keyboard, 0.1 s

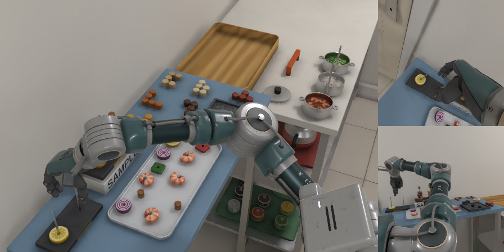R -261 826 734, -1 100 0, -91 -1 41, 48, tips 15 15 125, 24 78 126, 7 78 125, -10 41 62, -22 40 56. Base. Camera 957, 0 65 76, 100 0 0

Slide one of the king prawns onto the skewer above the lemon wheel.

> d19 f1 w13 ring 0 0 1
